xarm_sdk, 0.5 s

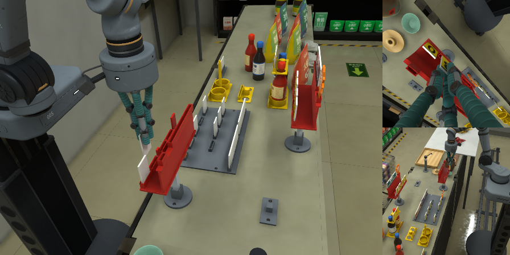R 483 -97 249, -2 1 -100, -100 0 2, 8. Base. Camera 763 -552 649, -28 75 -60, 95 29 -9
arm.set_servo_cartesian([483.1, -97.0, 248.8, 179.1, 0.3, -90.1])
arm.set_gripper_position(55)
base.move(0.0, 0.0, 0.0)

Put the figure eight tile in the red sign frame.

arm.set_servo_cartesian([492.1, -96.7, 240.9, 179.6, 0.0, -90.1])
arm.set_gripper_position(3)
base.move(0.0, -0.2, 0.0)
